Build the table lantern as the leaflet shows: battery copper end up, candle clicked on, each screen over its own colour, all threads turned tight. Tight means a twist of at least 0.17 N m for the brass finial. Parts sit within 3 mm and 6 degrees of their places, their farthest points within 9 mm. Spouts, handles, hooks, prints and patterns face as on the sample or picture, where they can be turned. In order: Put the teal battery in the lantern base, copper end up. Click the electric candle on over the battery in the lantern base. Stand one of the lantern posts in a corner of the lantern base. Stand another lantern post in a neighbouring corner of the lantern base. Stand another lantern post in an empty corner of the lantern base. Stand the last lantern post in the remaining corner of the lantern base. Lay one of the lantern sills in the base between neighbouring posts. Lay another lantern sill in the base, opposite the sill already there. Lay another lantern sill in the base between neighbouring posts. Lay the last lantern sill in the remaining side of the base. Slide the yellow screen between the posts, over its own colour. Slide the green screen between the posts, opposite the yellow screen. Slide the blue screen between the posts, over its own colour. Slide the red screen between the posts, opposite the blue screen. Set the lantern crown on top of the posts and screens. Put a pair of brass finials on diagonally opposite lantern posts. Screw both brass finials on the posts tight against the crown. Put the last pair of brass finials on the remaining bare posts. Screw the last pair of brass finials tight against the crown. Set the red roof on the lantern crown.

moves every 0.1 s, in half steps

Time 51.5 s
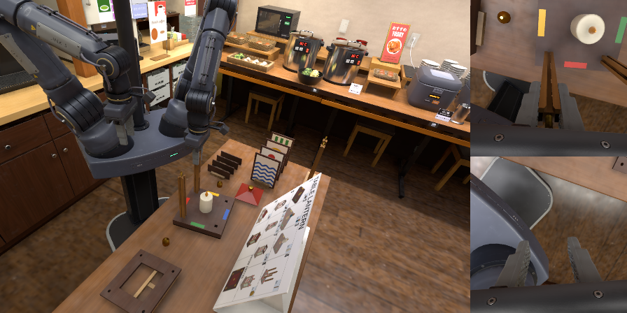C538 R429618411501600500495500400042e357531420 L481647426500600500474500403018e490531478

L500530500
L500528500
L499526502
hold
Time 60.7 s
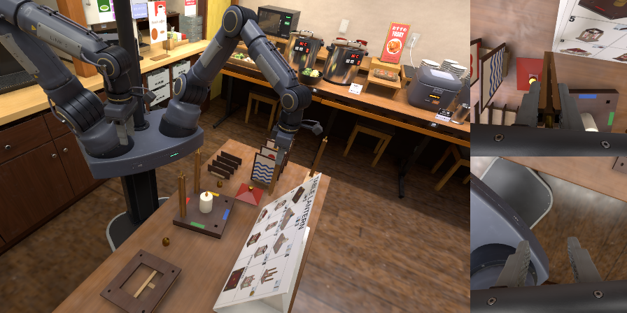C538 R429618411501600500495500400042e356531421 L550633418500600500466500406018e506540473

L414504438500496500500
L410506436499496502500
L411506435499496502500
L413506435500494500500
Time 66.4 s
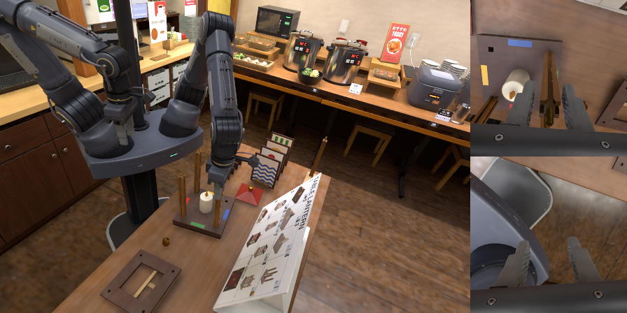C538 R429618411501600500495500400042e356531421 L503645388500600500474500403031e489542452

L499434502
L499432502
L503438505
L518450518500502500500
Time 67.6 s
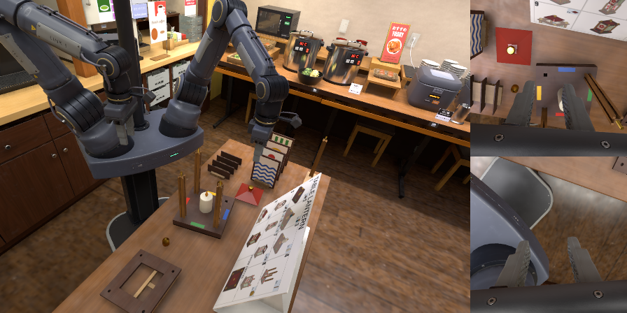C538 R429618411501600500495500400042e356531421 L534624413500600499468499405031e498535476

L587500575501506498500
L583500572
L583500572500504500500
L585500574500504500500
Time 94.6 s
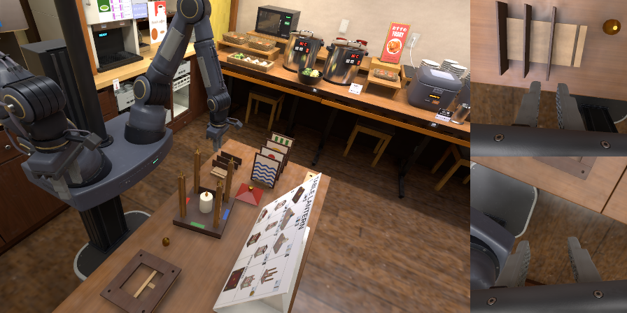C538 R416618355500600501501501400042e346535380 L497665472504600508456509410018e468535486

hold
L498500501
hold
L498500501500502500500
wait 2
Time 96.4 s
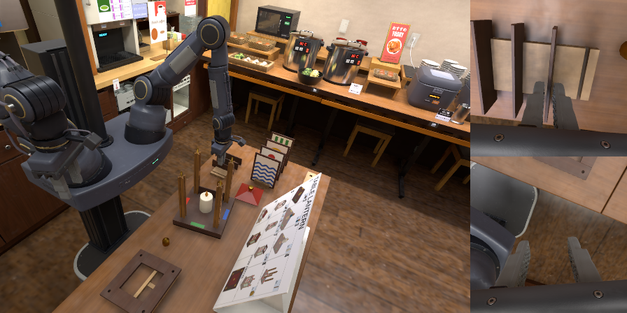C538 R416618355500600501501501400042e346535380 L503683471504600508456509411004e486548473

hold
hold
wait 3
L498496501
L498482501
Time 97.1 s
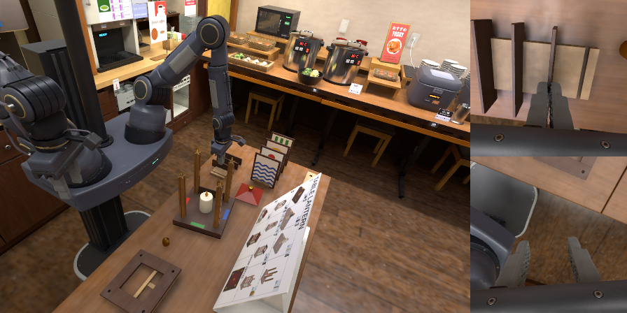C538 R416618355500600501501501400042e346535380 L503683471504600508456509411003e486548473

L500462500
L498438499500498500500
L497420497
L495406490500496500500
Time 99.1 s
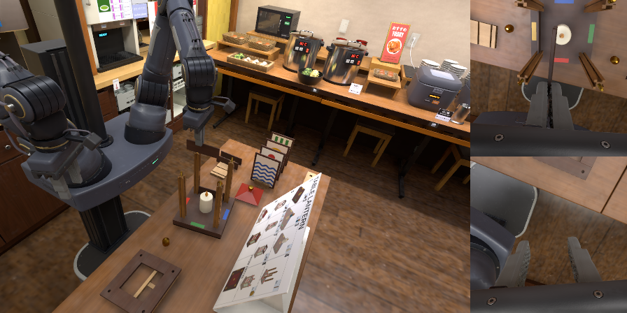C538 R416618355500600500501500400042e346535380 L484616408503600509469510405003e456530474

L467500397498496499500
L467502399498494499500
L467504399
L470506404500496500500
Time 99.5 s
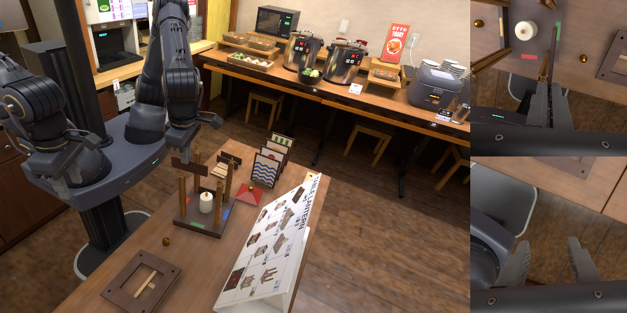C538 R416618355500600500501500400042e346535380 L477617386503600509472510404003e456534456

L472508411500496500500
L476506431
L484502456498498499500
L493500479
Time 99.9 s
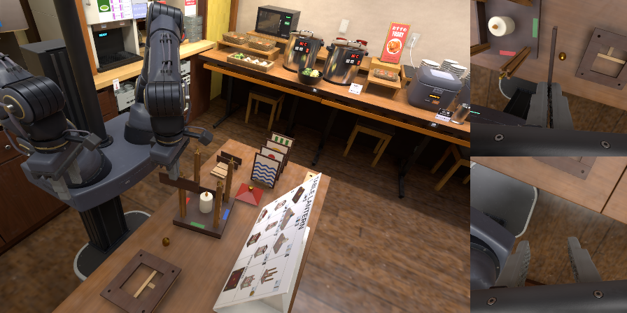C538 R416619354500600501501501400042e346535380 L472618373503600509474510404003e455540442

hold
hold
L499498504
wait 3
L500498506
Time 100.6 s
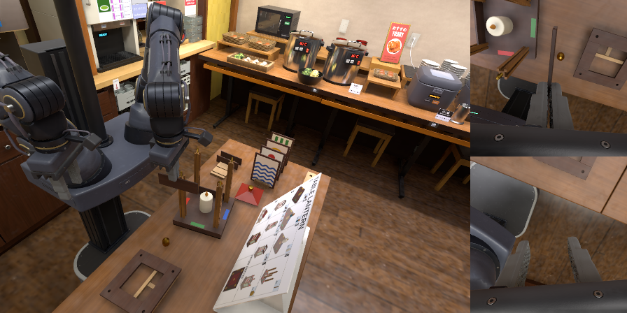C538 R416618354500600501501501400042e346535380 L472618372503600509474510404003e455541441

hold
hold
hold
L510500517
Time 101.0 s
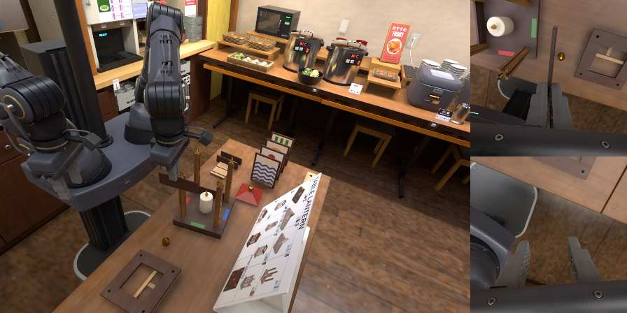C538 R416619354500600501501501400042e346535380 L473618373503600509474510404003e455541442

L521502535500498500500
L538504557498494501500
L548506572498494501500
L546508570499494502500
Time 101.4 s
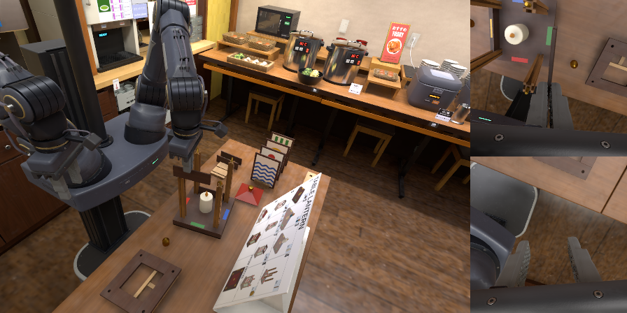C538 R416618355500600501501501400042e346535380 L481620385501600508478508403003e458537450

L536510556500496500500
L523512536
L512516522
L504522509
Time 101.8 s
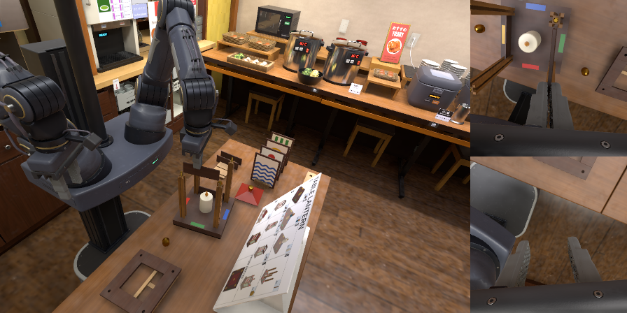C538 R416618355500600501501501400042e346535380 L486623391501600508479508403003e460536455

L501526504
L499518502
hold
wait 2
L498500501
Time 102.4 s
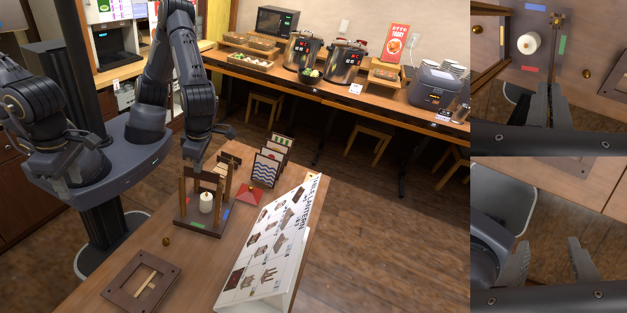C538 R416618355500600501501501400042e346535380 L486626391501600508479508403003e460537454

L496502501
L495508503
L497514503
L499524504
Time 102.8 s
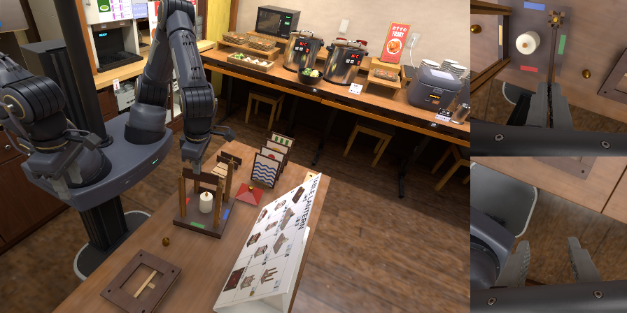C538 R416618355500600501501501400042e346535380 L485628391501600508479508403003e460537454

L499532504
L499544504
L499552502498502499500
L499558504
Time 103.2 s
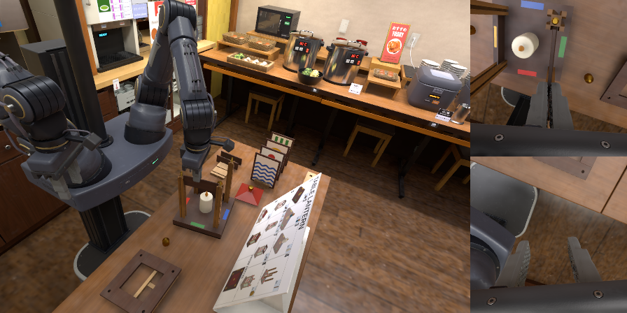C538 R416618355500600501501501400042e346535380 L486637392501600508478508403003e462539450

L499560504
L499562504500502500500
L499560502
L499560504500502500500
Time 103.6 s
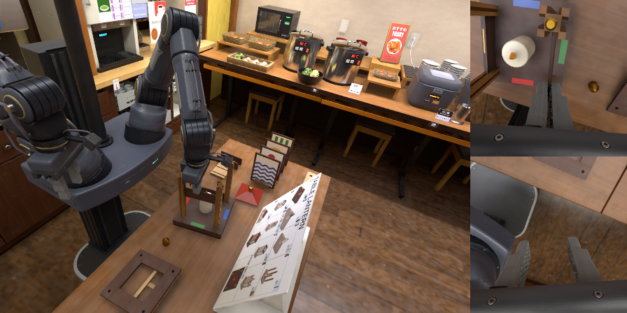C538 R416618355500600501501501400042e346535380 L486651392501600508477508403003e465543445

L499560504500502500500
L499558504502502499500
L499556502504502499500
L499552502505502497500
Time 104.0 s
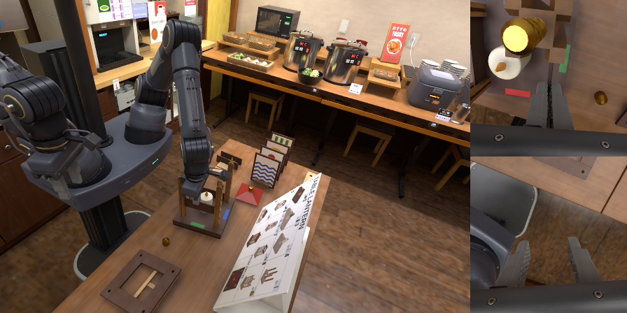C538 R416618355500600501501501400042e346535380 L486664392502599510476510404003e467549438

L499550502505502497500e511530470
L499542504
L499538504
L499532504
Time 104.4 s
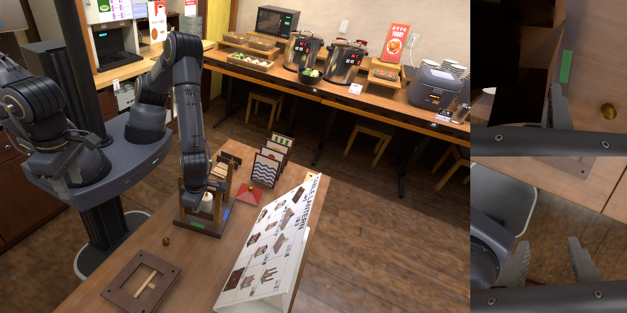C538 R416619355500600501501501400042e346535380 L486673392503599512475513404003e469555433

L499528502
L499516502
hold
L499500504500502500500
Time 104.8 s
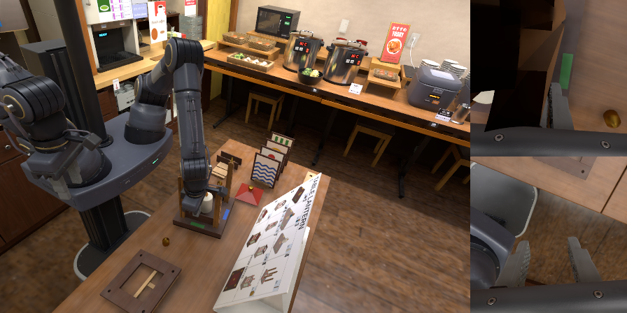C538 R416618355500600501501501400042e346535380 L486677392503599513475513404003e470557431

hold
hold
L499498502500500500515
hold
hold
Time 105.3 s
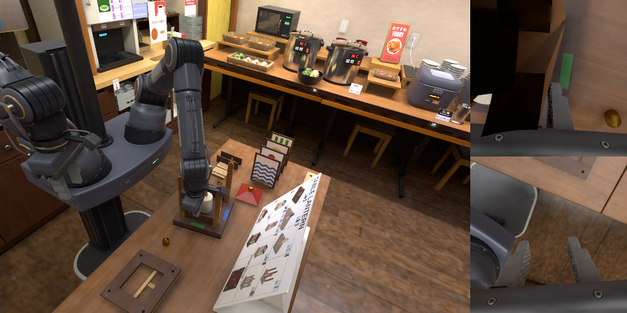C538 R416619355500600501501501400042e346535380 L486677392503599513474513404003e470557431

hold
L498496501
L498492501
L499480502
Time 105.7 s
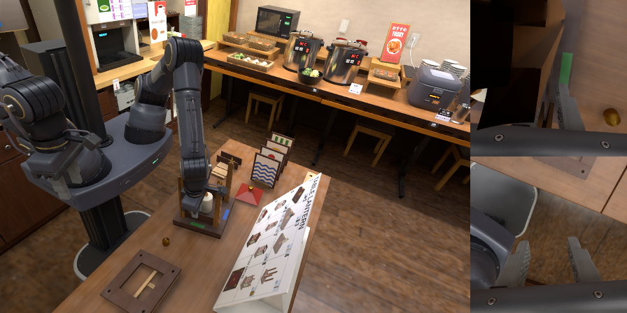C538 R416618355500600501501501400042e346535380 L486676392503599513474513404018e470557431

L499462502
L499434502
L499412502
L499402504
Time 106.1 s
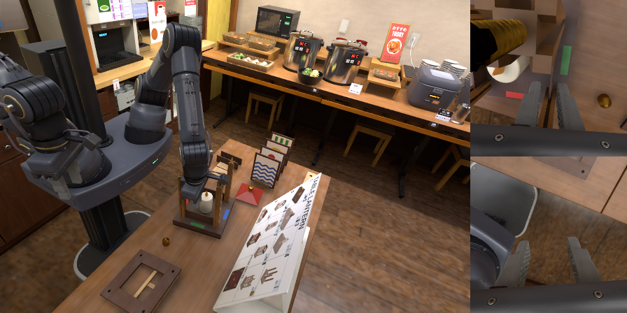C538 R416618355500600501501501400042e346535380 L486661392503599512474513404018e467550437

L499408504
L502426509
L505448518
L516466544500504500500
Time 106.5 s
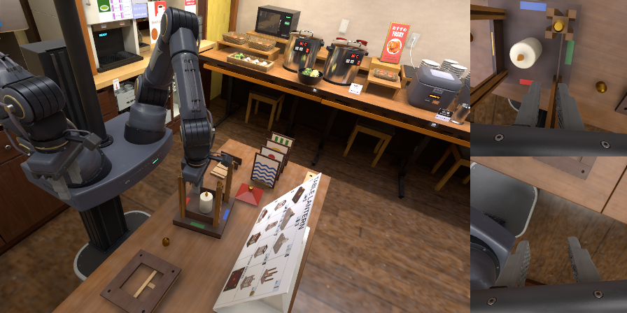C538 R416619354500600501501501400042e346535380 L487647394503599512474513404018e464543445

L527480572
L534492591498506499500
L538500598498506499500
L539504603499506502500
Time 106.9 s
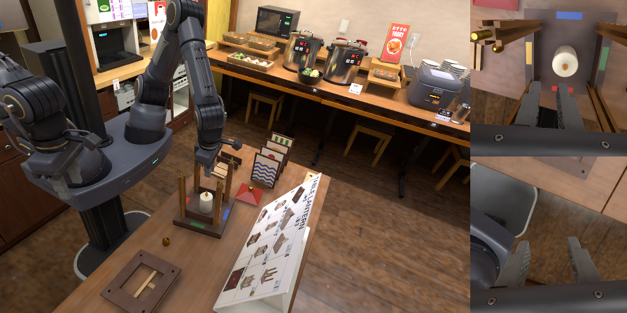C538 R416618355500600501501501400042e346535380 L494646413504599511470512405018e466537459

L537508602499506502500
L536514606500506500500
L530516605500506500500
L522520604500506500500
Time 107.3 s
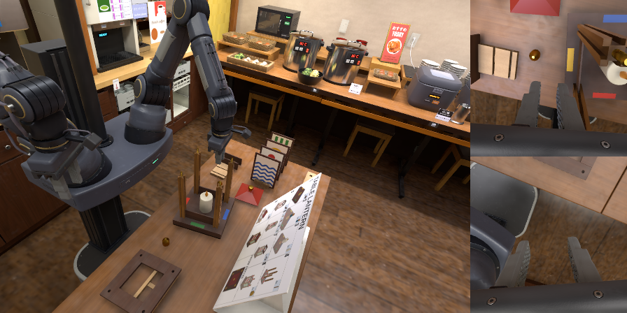C538 R416618355500600501501501400042e346535380 L502649435503599510465511407018e468535472

L516522604498506499500
L511526605498506499500
L507528604500508500500
L499532604500506500500
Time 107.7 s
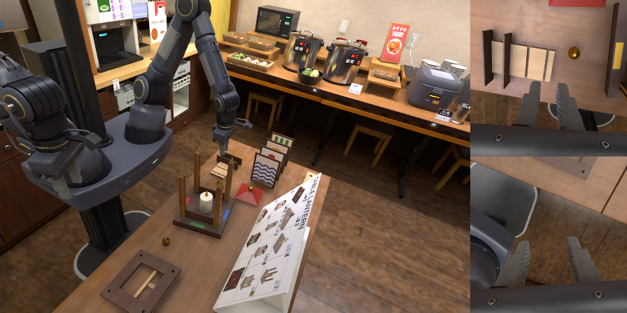C538 R416618355500600501501501400042e346535380 L504655457504600509460510409018e468535483

L493534602500506500500
L491536597500506500500
L489534588500506500500
L489526568500504500500
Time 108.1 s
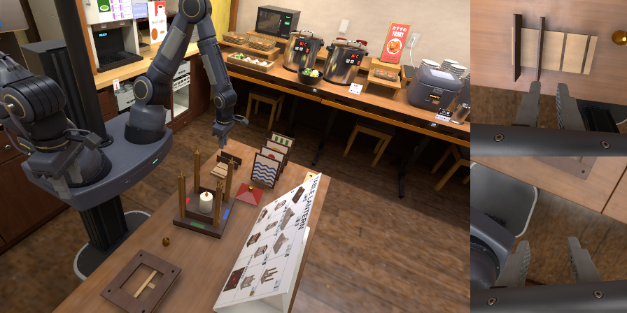C538 R416618355500600501501501400042e346535380 L503663477504600508457509410018e469535491

L489518545500502500500
L493508523
hold
hold
hold
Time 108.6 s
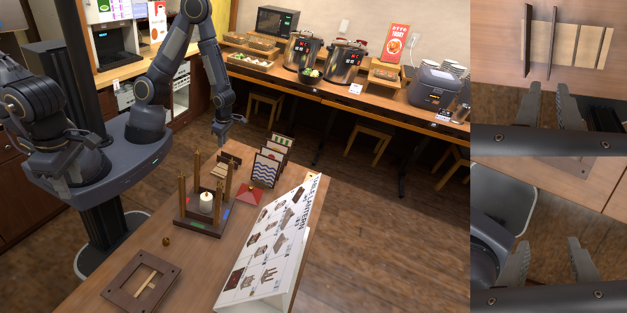C538 R416618355500600501501501400042e346535380 L502665481504600508456509411018e469536493

hold
hold
L499500498
hold
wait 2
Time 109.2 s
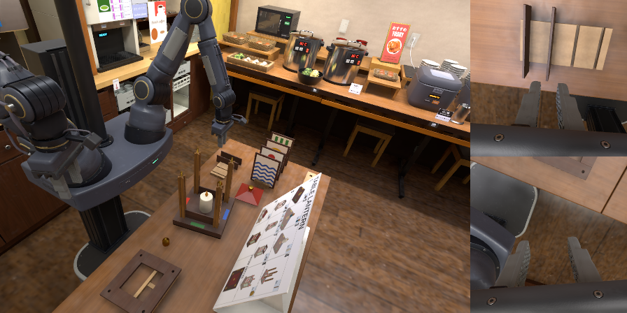C538 R416618355500600501501501400042e346535380 L502665481504600508456509411018e470536493

L504514499
L511530499
L518544497
L522552496498500499500
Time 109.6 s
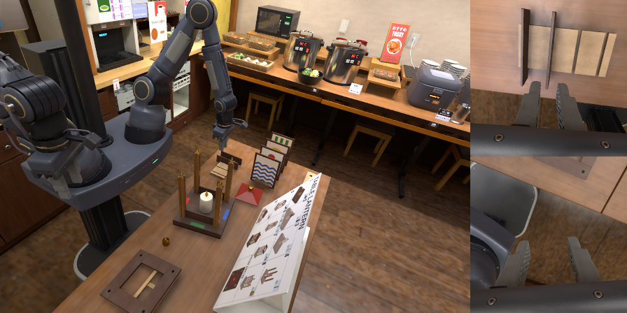C538 R416618355500600501501501400042e346535380 L504670480504600508456509411018e476540489

L518546497
L511534499
L506526500
L504526501
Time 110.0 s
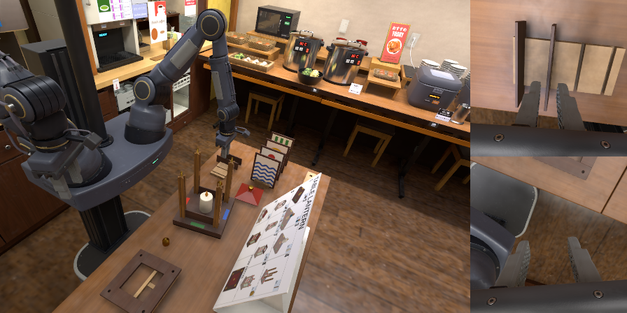C538 R416618355500600501501501400042e346535380 L507679480504600508456508410018e484546485

L501524502500502500500
L499520502500502500482
L498512501
hold
